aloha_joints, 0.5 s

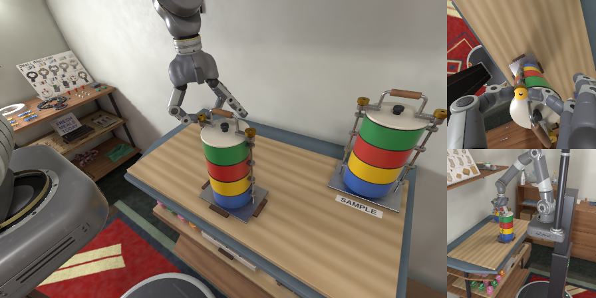R joints 20 11 16 126 -18 50 17, 465 -36 292, 0 0 -100, 85 -53 0, 20, tips 0 -24 157, 30 106 170, 0 20 159, -30 109 170. Torso joints 865. Base. Camera 115 -411 582, 58 52 -62, 60 -79 -11
[0.347, 0.191, 0.277, 2.206, -0.306, 0.878, 0.304, 0.13, 0.000, -0.024, 0.157, 0.030, 0.106, 0.170, 0.000, 0.020, 0.159, -0.030, 0.109, 0.170, 0.865, 0.000, 0.000, 0.000]

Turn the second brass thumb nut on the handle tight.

[0.367, 0.193, 0.299, 2.206, -0.312, 0.877, 0.068, 0.17, 0.000, -0.028, 0.157, 0.030, 0.110, 0.168, 0.000, 0.023, 0.159, -0.030, 0.109, 0.170, 0.865, 0.000, 0.000, 0.000]
